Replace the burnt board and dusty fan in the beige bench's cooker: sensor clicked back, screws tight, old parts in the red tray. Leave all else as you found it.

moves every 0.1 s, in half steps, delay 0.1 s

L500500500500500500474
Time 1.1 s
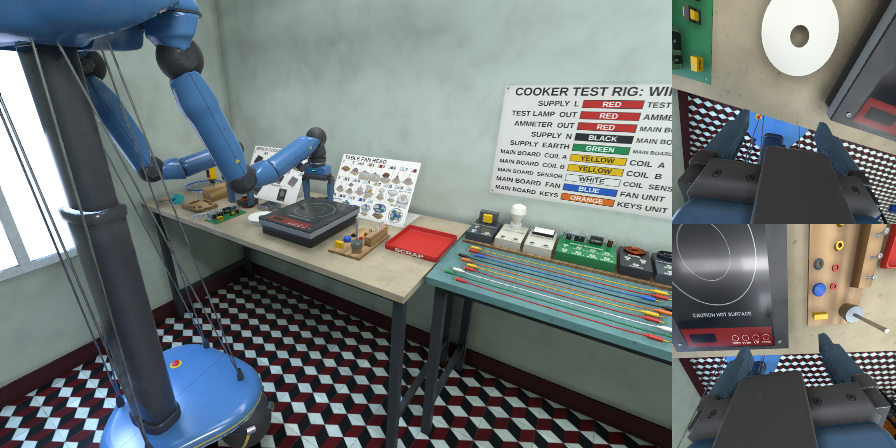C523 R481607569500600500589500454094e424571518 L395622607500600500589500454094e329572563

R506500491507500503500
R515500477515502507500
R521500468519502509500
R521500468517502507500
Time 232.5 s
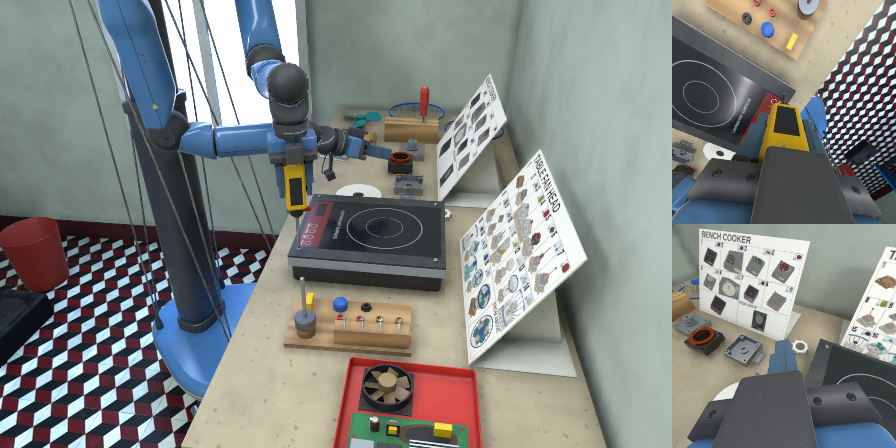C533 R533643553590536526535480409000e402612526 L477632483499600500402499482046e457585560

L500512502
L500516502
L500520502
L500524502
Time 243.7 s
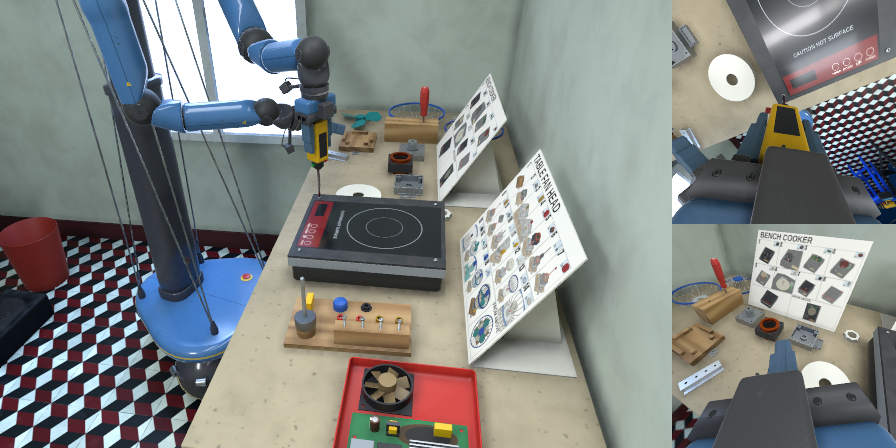C533 R504643597589536527536480409000e373612568 L487633543501600499430500429046e445585610

hold
hold
L498520502
hold
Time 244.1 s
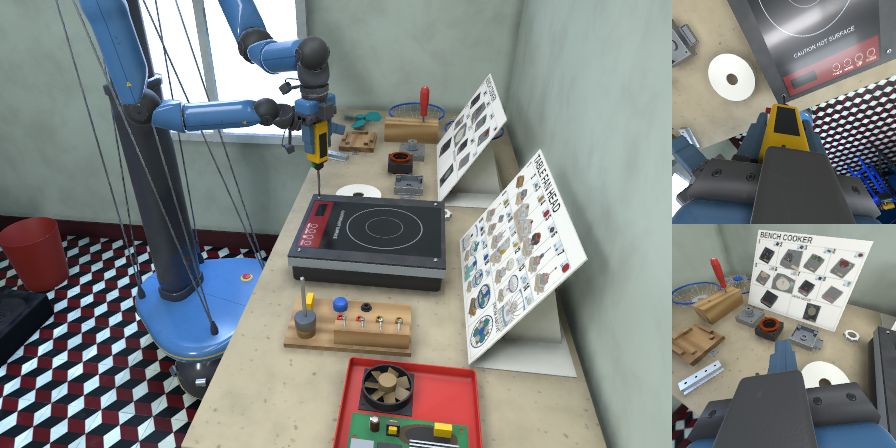C533 R504643597589536527536480409000e373612568 L487633543501600499431500428046e445585610

hold
hold
hold
hold
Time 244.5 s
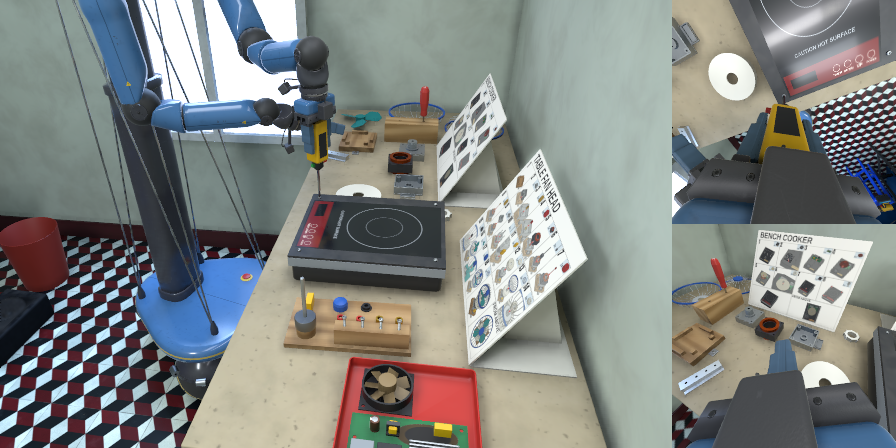C533 R504643597589536527536480409000e373612568 L487633543501600499431501427046e445585610

L500514502500502502500
L500506502500496502500
L500498502500496502500
L500490502500496502500
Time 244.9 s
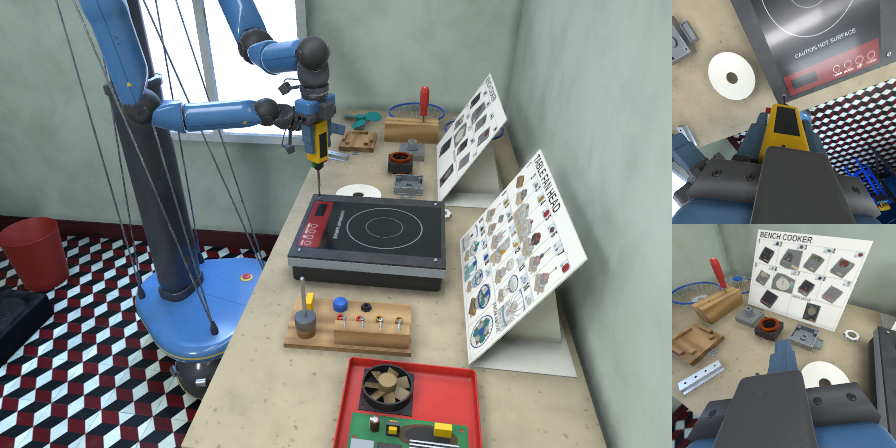C533 R504643597589536527536480409000e373612568 L487633543501600499433500426046e445586611

L498474502
L501458504
L516462511500496500500
L537474526500490500500
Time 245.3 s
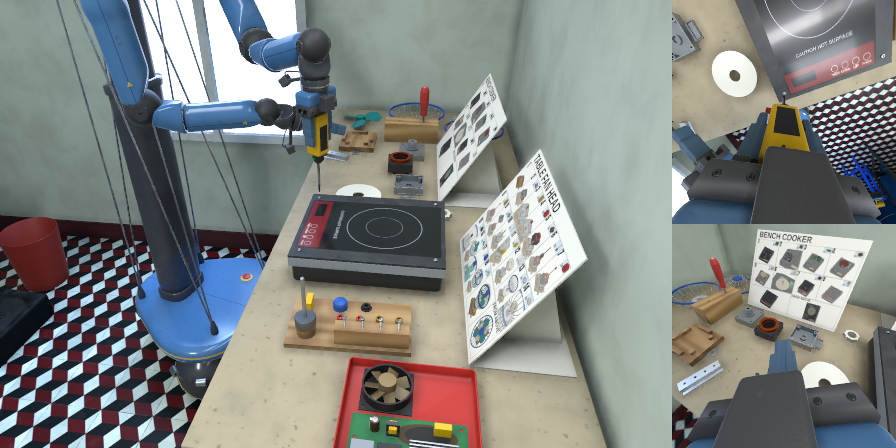C533 R504643597589536527536480409000e373612568 L488628544500600499434500425046e446585610

L565484546498486498500
L586490565498482498500
L592494578498480500500
L589494584498480498500
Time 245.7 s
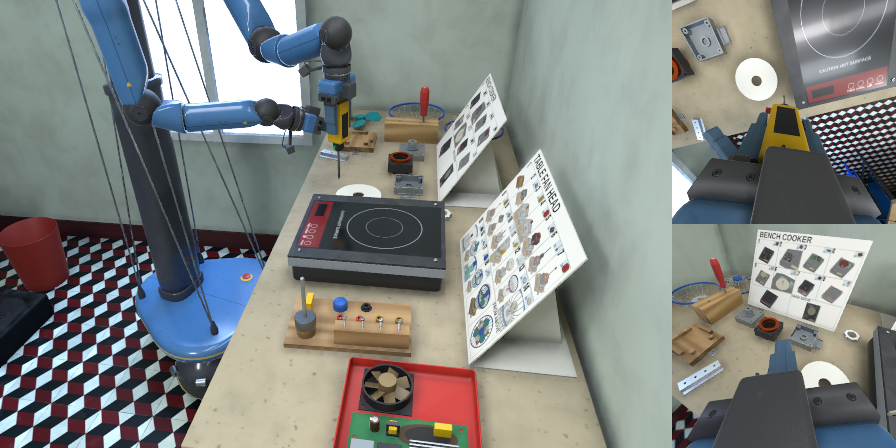C533 R504643596589536527536480409000e373612568 L503625555501600498443499418046e452585615

L582494590498480498500
L577496593500482498500
L571498597500484500500
L566500602500486500500
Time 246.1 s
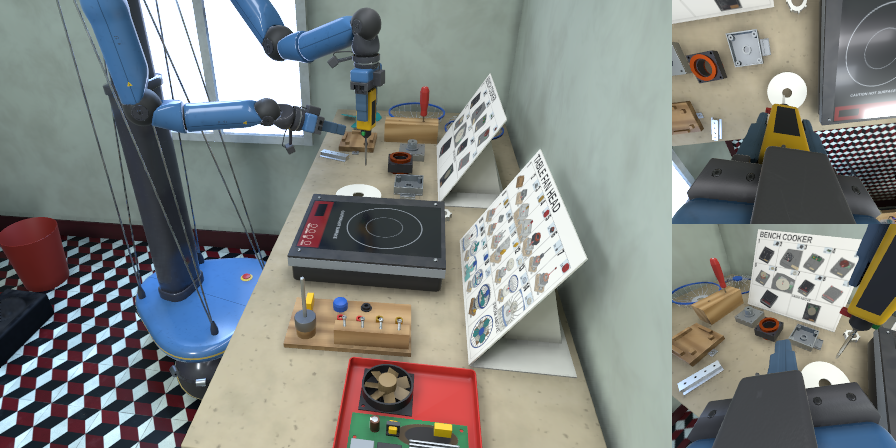C533 R504643597589536527536480409000e373612568 L522624576502600497456498410046e459587625

L558502606502488500500
L553506609502492502500
L549506611503494504500
L545506612503496504500
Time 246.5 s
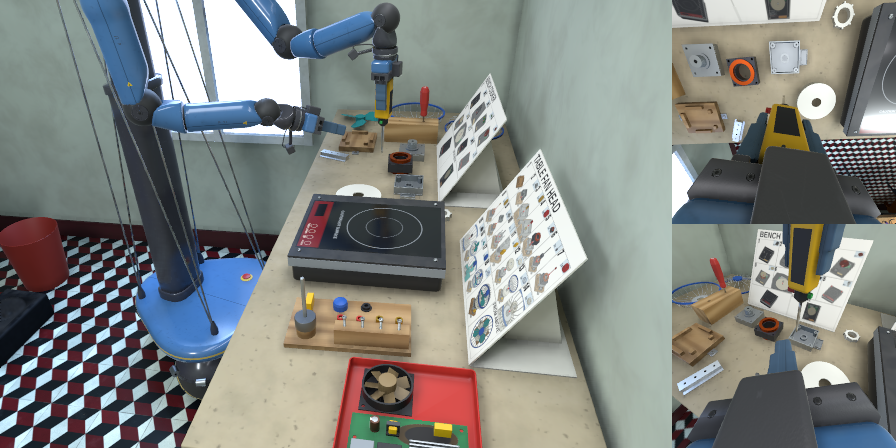C533 R504643597589536527536480409000e373612568 L534626600500600497463498407046e465588635

L542504615503496504500
L540504615
L541500613502496502500
L540498615502492500500
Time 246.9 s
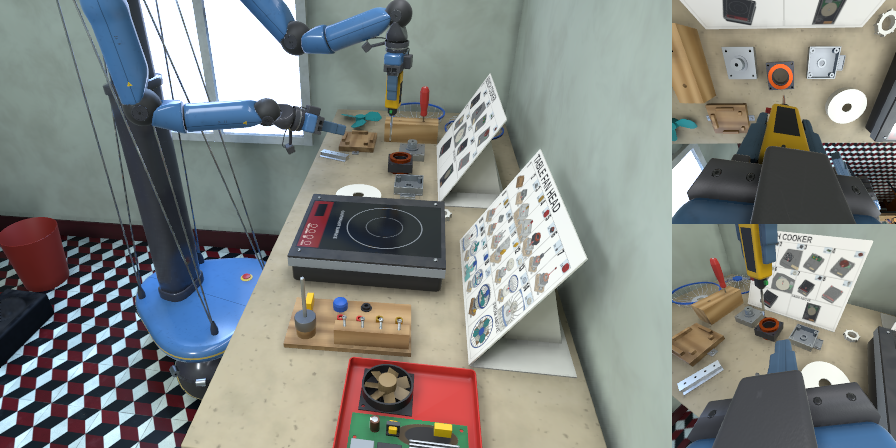C533 R504643597589536527536480409000e373612568 L544627626498600499466498406046e470588647

L536498616502492498500
L532498616500492500500
L528496617500490500500
L524496618502490498500
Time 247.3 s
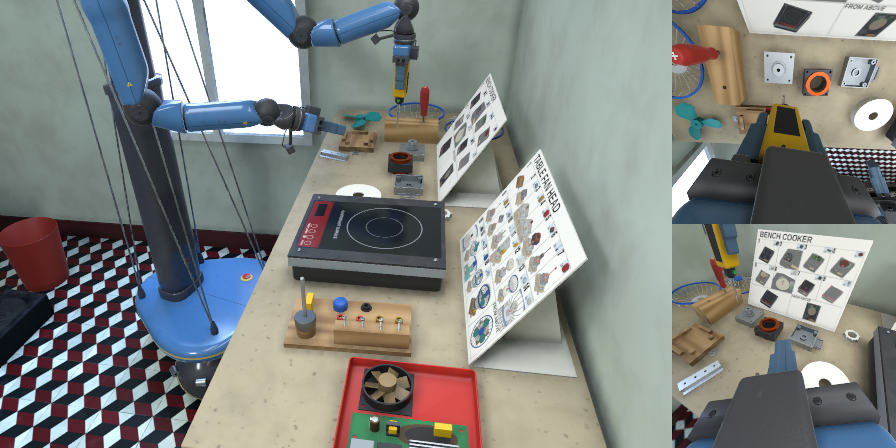C533 R504643597589536527536480409000e373612568 L552628652498600499472498404046e474586658

L519496614502490498500
L514498605502490498500
L507502588502492498500
L504504570502494498500
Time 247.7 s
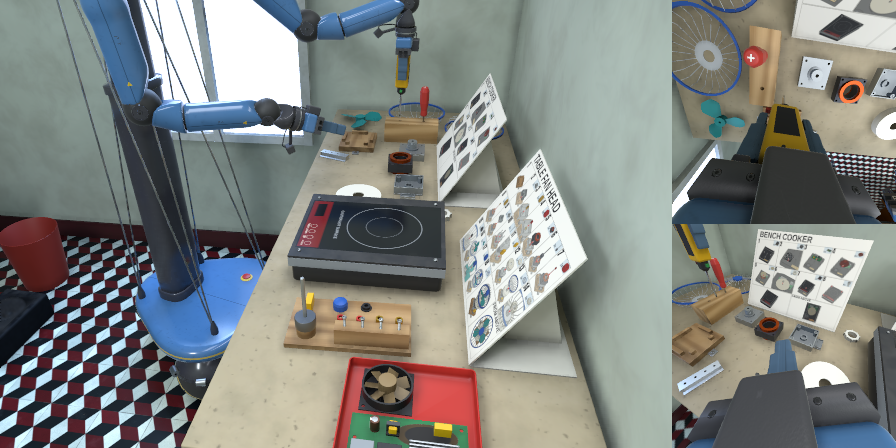C533 R504643597589536527536480409000e373612568 L555628676499600499479499402046e477584669

L500506549500494498500
L499506531
L500504514
hold
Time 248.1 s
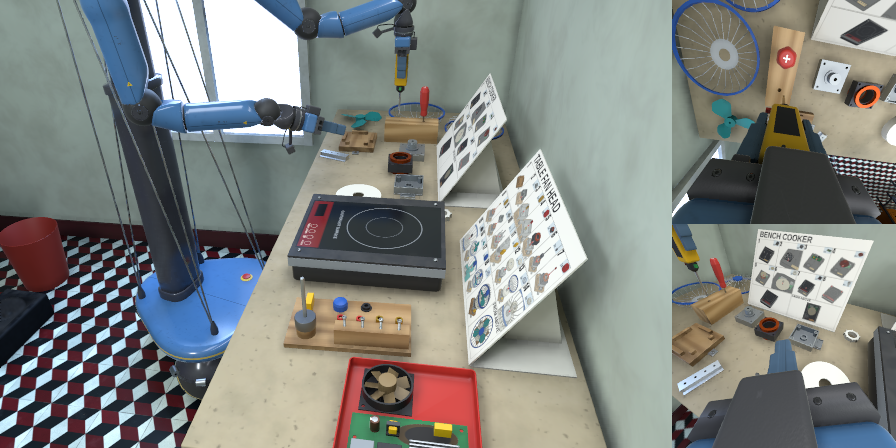C533 R504643597589536527536480409000e373612568 L556630686500600499482499402046e477583675

hold
L498496498
hold
hold
hold
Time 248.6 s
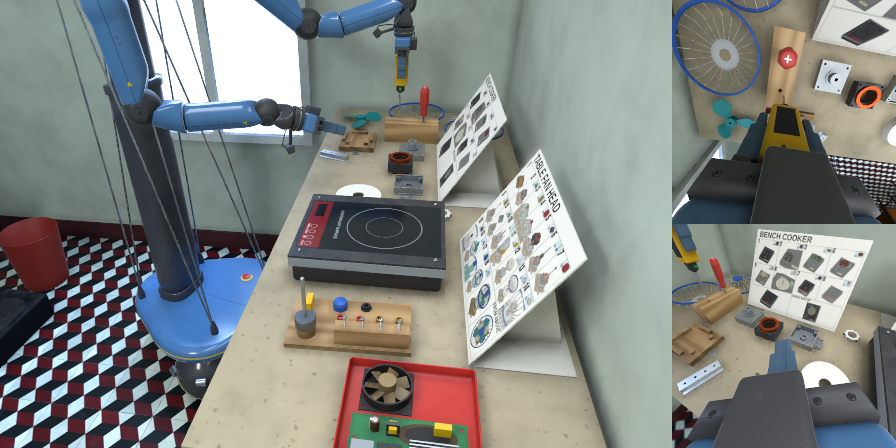C533 R504643597589536527536480409000e373612568 L556630686500600499482499402046e477583675

L504508510
L505520517500500498500
L504524513
L501526504
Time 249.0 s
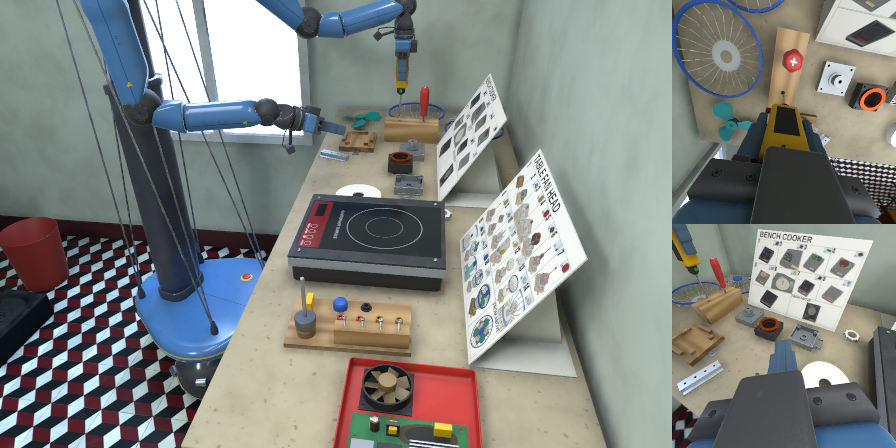C533 R504643597589536527536480409000e373612568 L556633688501600499482499402046e477583676

L498532500
L498542498
L498550498
L498552500
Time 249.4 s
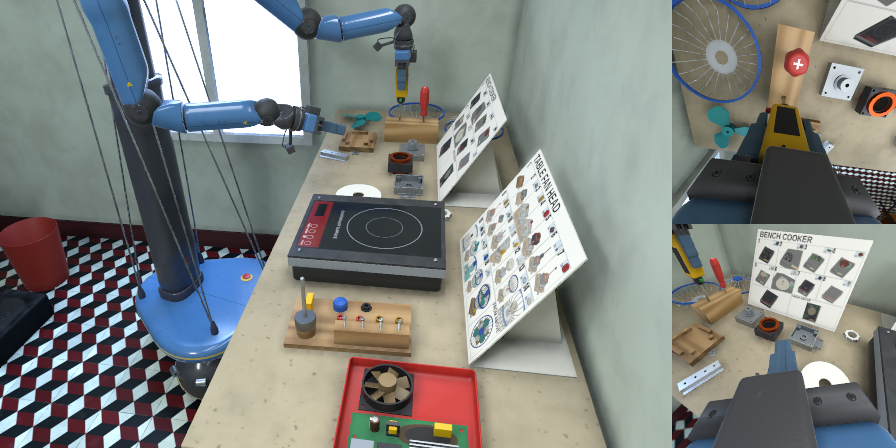C533 R504643597589536527536480409000e373612568 L557642689502600499482500402046e477583676

L498542500
L498528500
L498510498
L498500498
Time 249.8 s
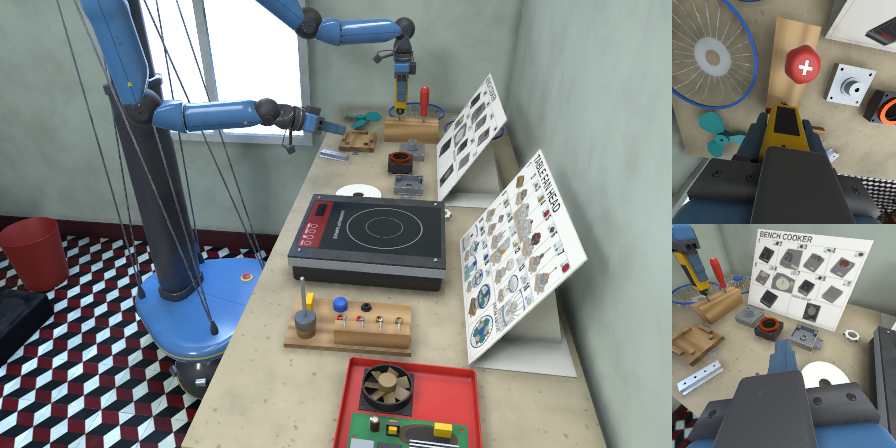C533 R504643597589536527536480409000e373612568 L557651689502600499482499402046e477583676

hold
hold
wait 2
L496496499
hold
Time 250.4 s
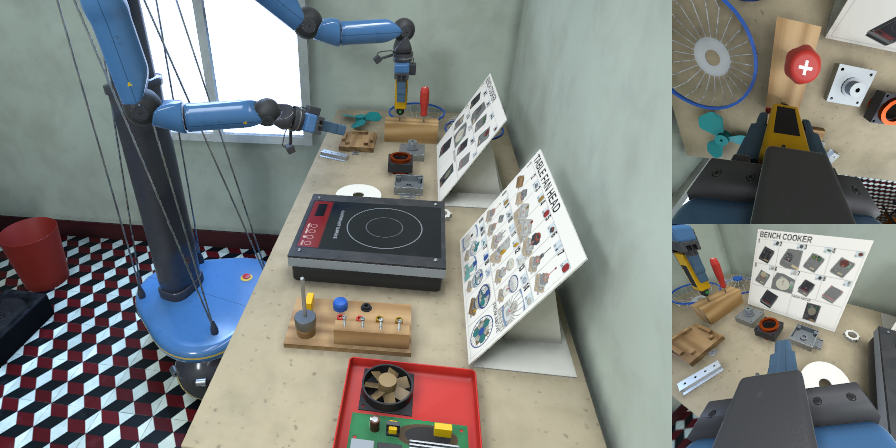C533 R504643597589536527536480409000e373612568 L557651689502600499482500402046e477583676

hold
hold
L498498498500500502522
hold
hold
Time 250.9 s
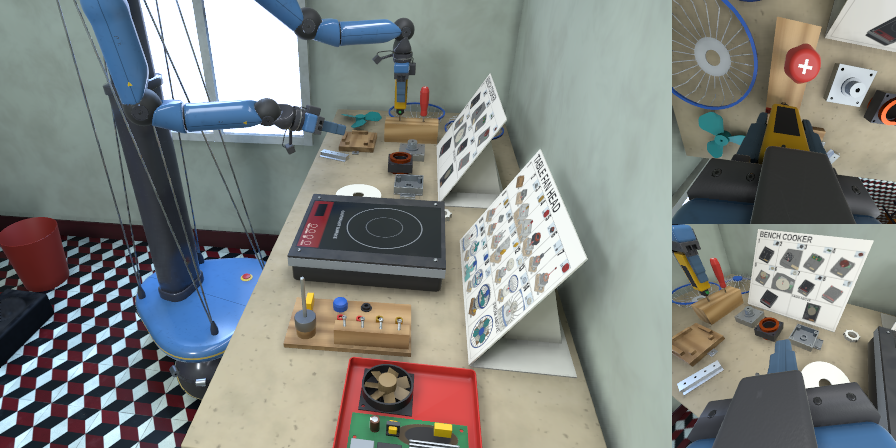C533 R504643597589536527536480409000e373612568 L557652689502600500482500402046e477583676

hold
hold
hold
R500500500500500500540 L500488500
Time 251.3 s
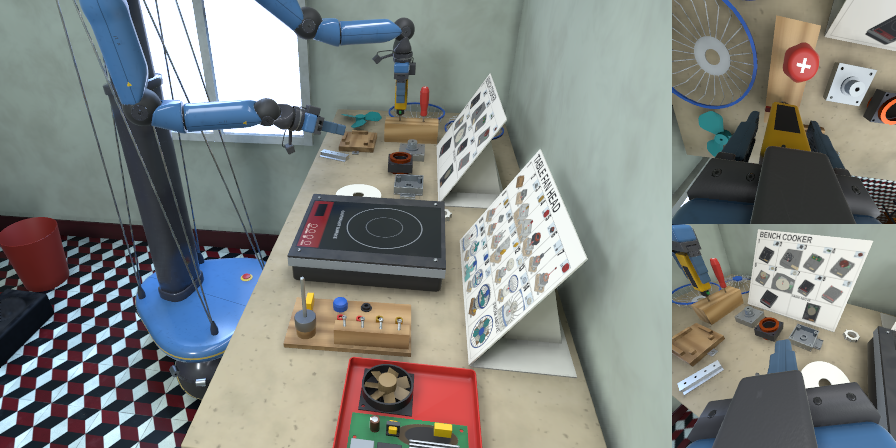C533 R504643597589536527536480409000e373612568 L556651688501600500482500402068e477583676

R500500500500500500540 L500468500
R500498500500500500540 L500442500
R498498500500500500540 L498420500
R498498500500500500540 L498412500
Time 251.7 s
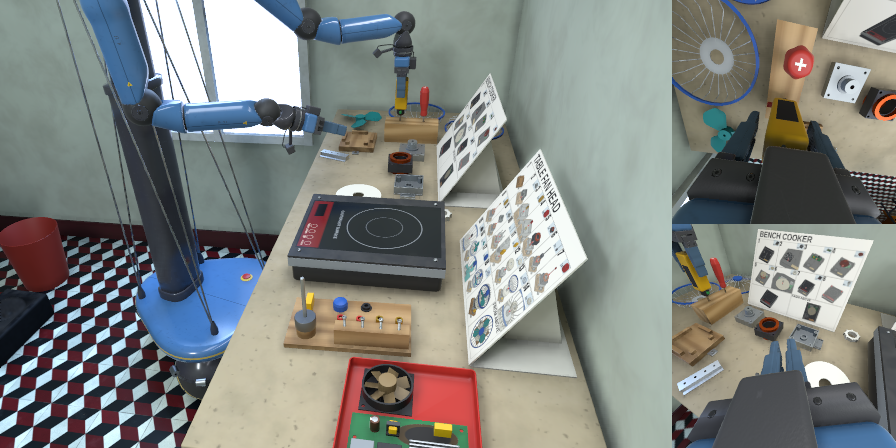C533 R504643597589536527536480409018e373612568 L556644688501600500482500402068e477584676

R500500500500500500528 L496418503
R500500500 L493430509499500496500
L485442519501500492500
L480454524503500491500
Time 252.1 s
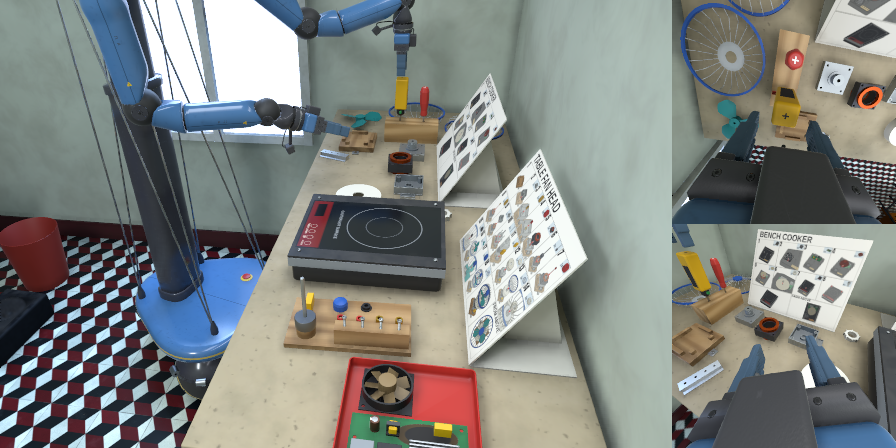C533 R504643597589536527536480409060e373612568 L555626689503600500482500402068e476584676

L481466519501500494500
L488478512501500496500
hold
hold
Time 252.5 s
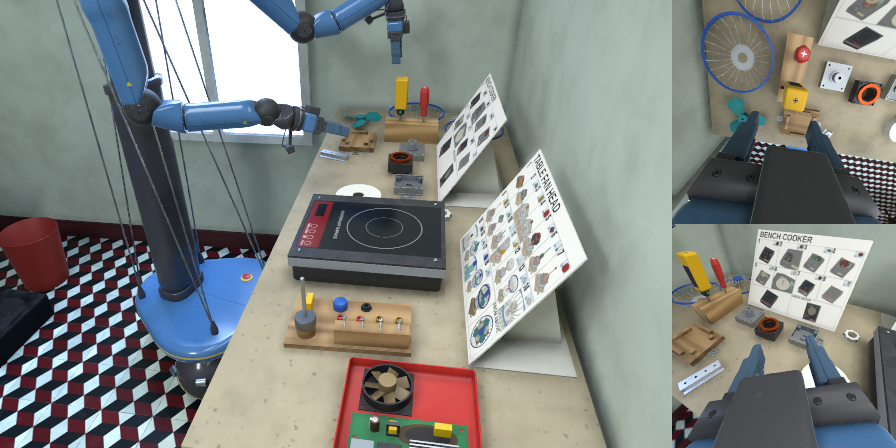C533 R504643597589536527536480409060e373612568 L552618693509600501482502402068e473587678

L500500500
hold
hold
hold
